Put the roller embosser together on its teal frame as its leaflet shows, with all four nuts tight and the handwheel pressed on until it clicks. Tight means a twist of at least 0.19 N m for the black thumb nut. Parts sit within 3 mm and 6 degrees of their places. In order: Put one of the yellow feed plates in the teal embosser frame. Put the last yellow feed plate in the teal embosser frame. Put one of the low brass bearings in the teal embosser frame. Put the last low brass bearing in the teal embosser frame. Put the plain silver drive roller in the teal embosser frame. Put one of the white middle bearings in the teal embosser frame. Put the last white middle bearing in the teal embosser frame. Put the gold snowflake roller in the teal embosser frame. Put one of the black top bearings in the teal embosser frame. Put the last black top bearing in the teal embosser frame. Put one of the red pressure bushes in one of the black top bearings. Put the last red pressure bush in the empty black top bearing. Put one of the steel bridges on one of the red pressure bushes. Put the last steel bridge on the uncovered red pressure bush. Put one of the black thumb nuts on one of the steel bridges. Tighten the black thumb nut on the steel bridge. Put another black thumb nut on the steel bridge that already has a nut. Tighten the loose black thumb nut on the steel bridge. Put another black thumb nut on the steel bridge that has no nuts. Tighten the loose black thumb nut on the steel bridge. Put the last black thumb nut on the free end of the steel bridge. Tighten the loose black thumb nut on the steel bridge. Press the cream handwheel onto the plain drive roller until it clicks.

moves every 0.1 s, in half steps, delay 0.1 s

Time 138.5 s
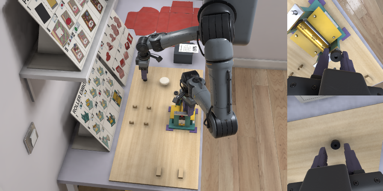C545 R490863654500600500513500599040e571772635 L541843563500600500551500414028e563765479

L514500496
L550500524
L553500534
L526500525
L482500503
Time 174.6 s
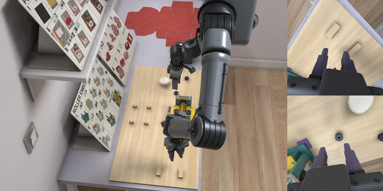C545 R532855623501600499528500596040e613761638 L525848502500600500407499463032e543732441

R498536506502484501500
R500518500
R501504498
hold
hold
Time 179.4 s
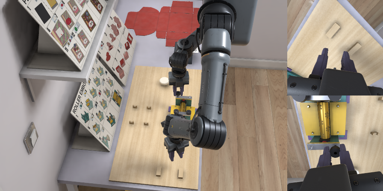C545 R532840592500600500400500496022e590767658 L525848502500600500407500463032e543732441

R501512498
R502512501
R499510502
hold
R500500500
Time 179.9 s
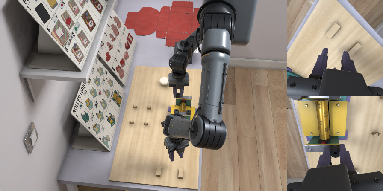C545 R532842593500600500400500496022e588767659 L525848502500600500407500463032e543732441

hold
hold
hold
hold
hold
R497500500500544500500
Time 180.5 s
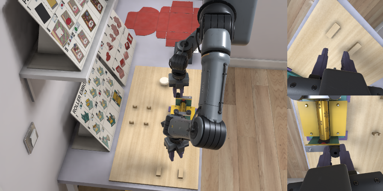C545 R532842593500600500400500496022e588767659 L525848502500600500407500463032e543732441

R497502500500590500500
R496502502500606500500
R496502502500608500500
R496502502500610500500
R496502502500602500500
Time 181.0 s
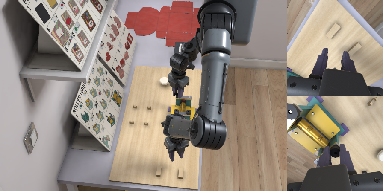C545 R532843593501600500431501572022e592767657 L525848502500600500407500463032e543732441

R496502502502562501500
R497502500502522501500
hold
hold
R500500500500500500500
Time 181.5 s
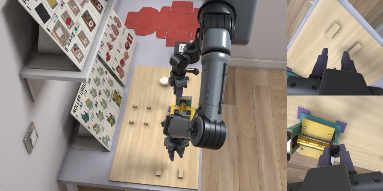C545 R532843593500600500463500593022e594767655 L525848502500600500407500463032e543732441

hold
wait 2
R500500500500500500515
R500500500500500500506
hold
hold
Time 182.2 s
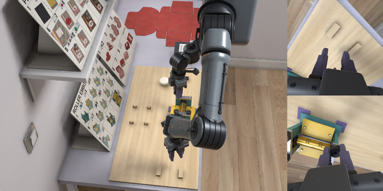C545 R532843593500600500464501593028e594766655 L525848502500600500407500463032e543732441

hold
R497502503
R495504509
R483504502
R470504493
R472502487502500501500
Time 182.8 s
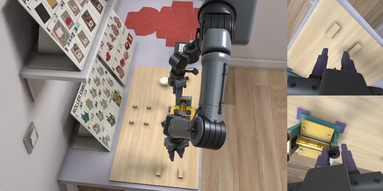C545 R531843593501600499463501593029e595767654 L525848502500600500407500463032e543732441

R492500488
R530500502
R561500520
R552500525
R516502518
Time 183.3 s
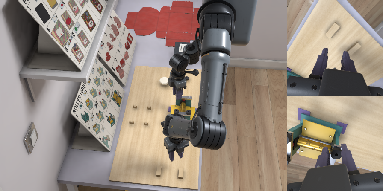C545 R534843593500600500463500593028e594766657 L524848502499600500407499463032e543732441

R467500499
R439500480
R444500477
R480498483
R530500502
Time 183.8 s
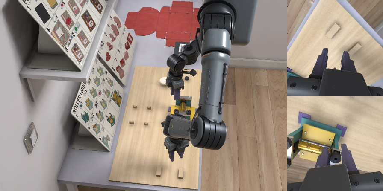C545 R528843592500600500463500593028e592768652 L524848502499600500407499463032e543732441

R563500519
R549500525
R516500518
R469500500
R439500480
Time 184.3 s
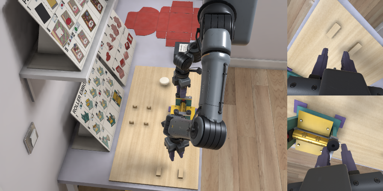C545 R536843595500600500463500593028e596765659 L525848502500600500407500463032e543732441

R444500477
R479500482
R528500500
R563500519
R551500527
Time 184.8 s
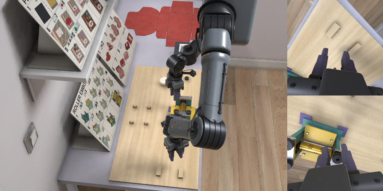C545 R530843591500600500463500593029e592767654 L524848502499600500407499463032e543732441

R517502520
R469500500
R439500480
R444498477
R479498482
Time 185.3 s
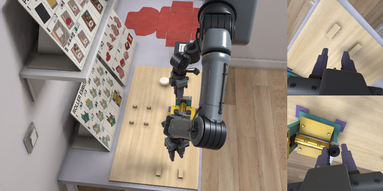C545 R531844593501600500463501593029e594767654 L525848502500600500407500463032e543732441

R530500499
R563500519
R552500525
R517502520
R469500500
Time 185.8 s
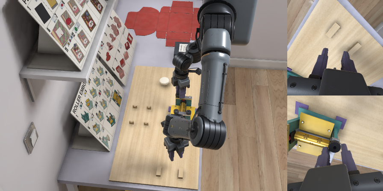C545 R536843594500600500463500593028e595765658 L525848502500600500407500463032e543732441

R439500480
R444500477
R479498482
R528500500
R563500519
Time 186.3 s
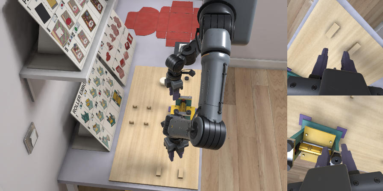C545 R528843591500600500463500593028e591768652 L524848502499600500407499463032e543732441

R551500527
R517502520
R482500506
R468500491
R469500490
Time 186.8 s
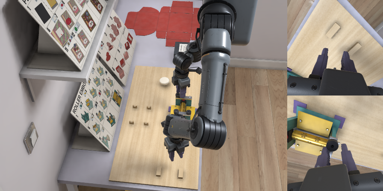C545 R536843595501600500463501593029e596765657 L525848502500600500407500463032e543732441

R485498493
R498500496
hold
hold
hold
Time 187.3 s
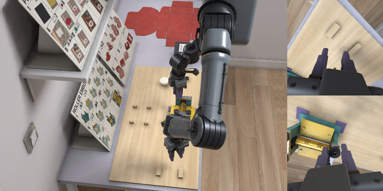C545 R532843593500600500463500593028e594767655 L525848502500600500407499463032e543732441

R499500504
R495500506
R481500497
R468500491
R475498487
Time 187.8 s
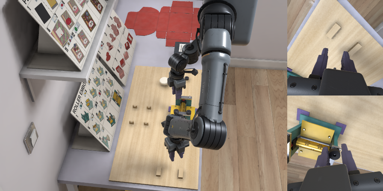C545 R530844593501600500463501593029e594767654 L525848502500600500407500463032e543732441

R496498489
R537500502
R563500521
R549500525
R507500516
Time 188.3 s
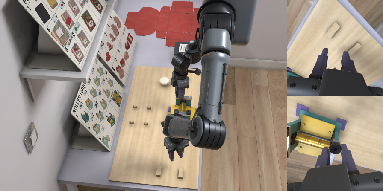C545 R536843594501600500463500593028e594766657 L525848502500600500407500463032e543732441

R460500495
R437500479
R450500479
R489500485
R539500504
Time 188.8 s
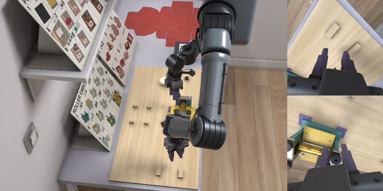C545 R527843591500600500463500593028e592768652 L524848502499600500407499463032e543732441

R561500520
R548500524
R507500516
R461500496
R438500477
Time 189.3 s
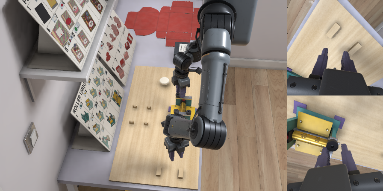C545 R535843595501600500463500593029e596765658 L525848502500600500407500463032e543732441

R450500479
R489500485
R539500504
R561500520
R545500524
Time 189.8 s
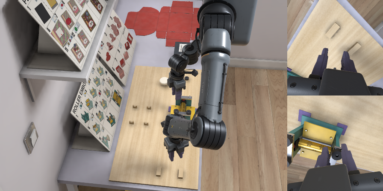C545 R532843593500600500463500593028e592767654 L524848502499600500407499463032e543732441

R507500516
R461500496
R437500479
R448500478
R489500485
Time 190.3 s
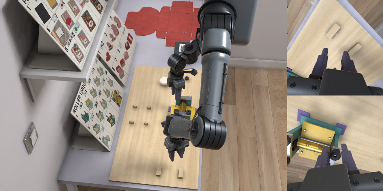C545 R528843592501600500463501593028e593767653 L525848502500600500407499463032e543732441

R539500504
R561500520
R545500524
R507500516
R461500496
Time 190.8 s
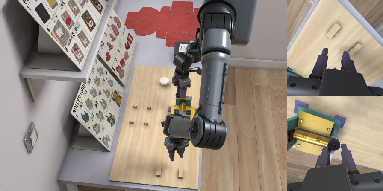C545 R536843595500600500463500593028e595765659 L525848502500600500407500463032e543732441

R440500478
R451500477
R487498484
R536500504
R563500521
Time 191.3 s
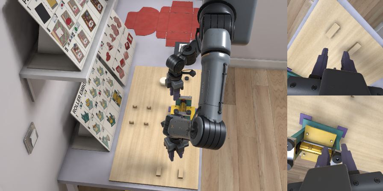C545 R529843591500600500463500593029e591768652 L524848502499600500407499463032e543732441

R546500526
R511500517
R477500502
R466500490
R472500490
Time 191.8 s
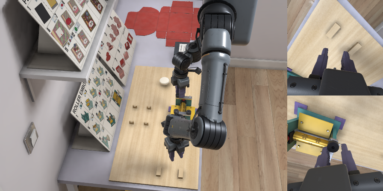C545 R534843594501600500463501593029e596765657 L525848502500600500407500463032e543732441

R490500494
hold
R501500498
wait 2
R500500500500500500472
hold
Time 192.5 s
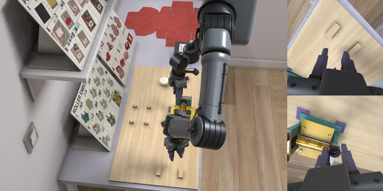C545 R532843593500600500463500593028e594767655 L525848502500600500407500463032e543732441

hold
hold
R499500502500508500500
R499500502500546500500
R499502502500586500500
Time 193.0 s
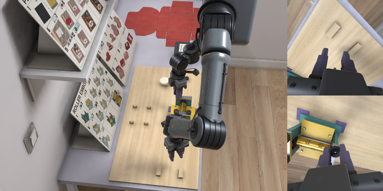C545 R532843593500600500470500595022e594767655 L525848502500600500407500463032e543732441

R499502502500606500500
R500502500500610500500
R498502499500610500500
R498502499500610500500
R498502499500612500500
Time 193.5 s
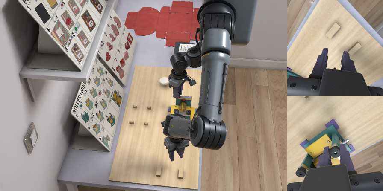C545 R532843593500600500562500578022e596767649 L525848502500600500407500463032e543732441

R500502497500606500500
R499500494500568500500
R498500496
hold
R497500497499502502500
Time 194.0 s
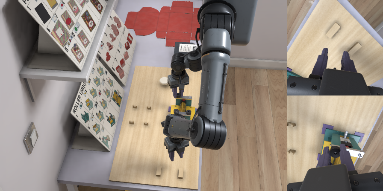C545 R532843593501600500596499529024e597768641 L525848502500600500407500463032e543732441

hold
hold
R497500497500524500500
R497500497500546500500
R497500497499534502500
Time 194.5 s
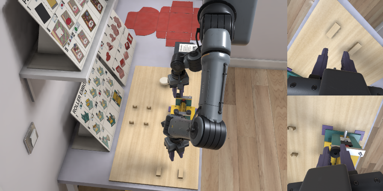C545 R532843594501600500599499516023e598768640 L525848502500600500407500463032e543732441

hold
hold
R497500497500500500515
R497500497500500500510
hold
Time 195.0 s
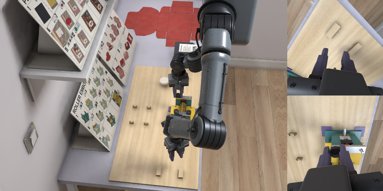C545 R532843593501600500600499506022e599768637 L525848502500600500407500463032e543732441

hold
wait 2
R500500500
hold
hold
R499478502502496501508
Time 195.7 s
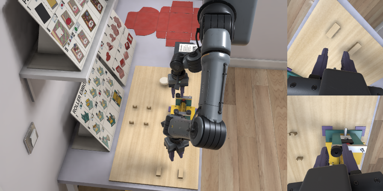C545 R532843593501600500600499507032e599768637 L525848502500600500407500463032e543732441

R501460508502490501500
R509470539500472500500
R521490565498452499500
R526510584498438499500
R524524596500430500500
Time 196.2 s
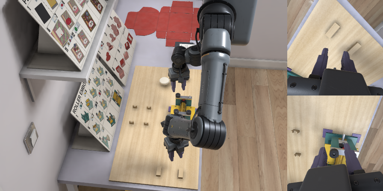C545 R534838601500600500596500527040e599766648 L524848502500600500407500463032e543732441

R528532601502426501500
R529536602500426503500
R529540600499426502500
R530544598500426500500e524482471
R526544597502428501500e507494504
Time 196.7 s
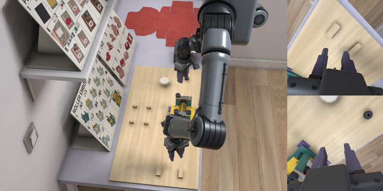C545 R541846628500600500556500583040e623754635 L525848502500600500407500463032e543732441

R525546594500428500500e497502526
R523546579500436500500
R517542567499446502500
R511536543500464500500
R503528521500480500500
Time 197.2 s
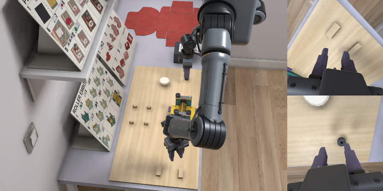C545 R548859651500600500497500600040e623755643 L525848502500600500407500463032e543732441

R502516504500490500500
hold
R500500500
hold
R500502500
R503514500498502499500
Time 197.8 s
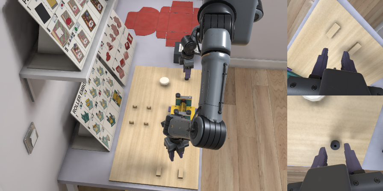C545 R549863654500600500487500599040e621755647 L525848502500600500407500463032e543732441

R503526500
R501530498
R500528500
R500522500
R500514500
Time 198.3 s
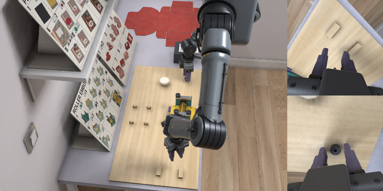C545 R549870654500600499488501599040e618757648 L525848502500600500407499463032e543732441

hold
hold
hold
R500500500500500500460
hold
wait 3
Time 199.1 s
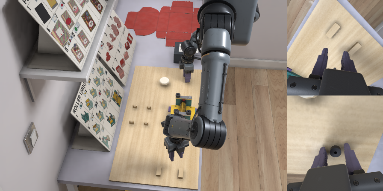C545 R549871654500600499488501599033e617758648 L525848502500600500407500463032e543732441

hold
R499486494500496500500
R499462486500490500500
R501444462500480500500
R498434428500468500500
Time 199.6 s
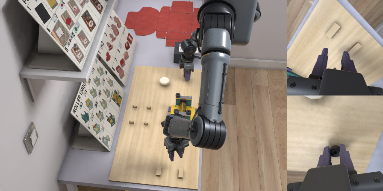C545 R549867652500600500484500599022e619756648 L525848502500600500407500463032e543732441

R494432401500460500500
R494434388500456500500
R494440383500456500500
R494444380500456500500
R494448380499456502500
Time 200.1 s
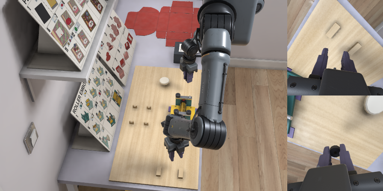C545 R548849626500600500450500586022e620752660 L525848502500600500407500463032e543732441

R496452380498456499500
R499460389498460499500
R497470401498466499500
R499484423498474499500
R500502448498484499500
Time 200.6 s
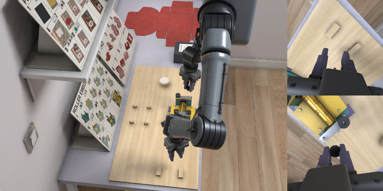C545 R546837597500600501421499561022e594761670 L525848502499600500407499463032e543732441

R501510474500492500500
R499506492500496500500
hold
hold
hold
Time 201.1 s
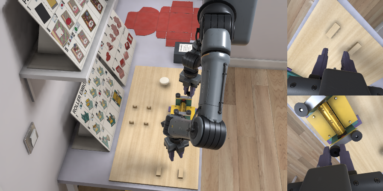C545 R546838590500600500416500554022e590764666 L525848502500600500407499463032e543732441

R502504501
R505508504
R506508505
R505508507497500500500
R505510507
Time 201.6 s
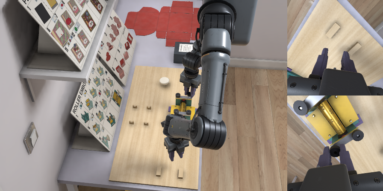C545 R547839590500600500416500554022e590764667 L525848502500600500407500463032e543732441

R505510504
R502510501
R500510500
R500512500
R501510498
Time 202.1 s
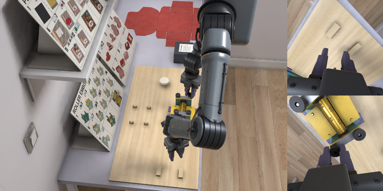C545 R548842591500600499416500554022e592763667 L525848502500600500407499463032e543732441

R501506498
R500500500
R501500498
hold
hold
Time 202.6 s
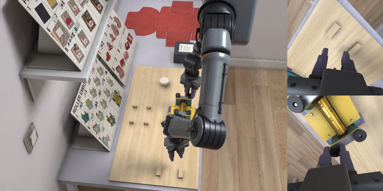C545 R547843591500600499416500554022e591763667 L525848502500600500407500463032e543732441

hold
hold
R501500498501546498500
R500502500501592498500
R498502499501608498500
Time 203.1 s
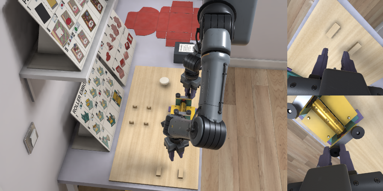C545 R547843591500600500431500573022e592763666 L525848502500600500407500463032e543732441

R498502499501610498500
R498502499500610500500
R498502499500602500500
R498502499500564500500
hold
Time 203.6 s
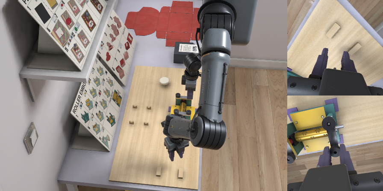C545 R547843591500600500520500598022e597765659 L525848502500600500407500463032e543732441

R500502500500504500500
hold
R500502500500500500514
R500502500500500500506
hold
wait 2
